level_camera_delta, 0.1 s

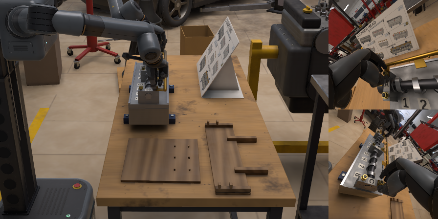R -31 674 1555, 3 100 7, 28 -7 96, 20, tips 17 29 123, 25 65 124, 6 65 124, -13 40 66. L -30 674 1970, 7 100 2, -91 7 -40, 20, tips 17 -29 123, 25 -65 125, 6 -65 125, -13 -40 66. Base. Camera 865, 0 45 89, 100 0 0

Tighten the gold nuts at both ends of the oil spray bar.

R501501500500448501501t500500500i500500501m500500500r500500500 L502501500501447500499t500500500i500500500m500500500r500500500 B500500500
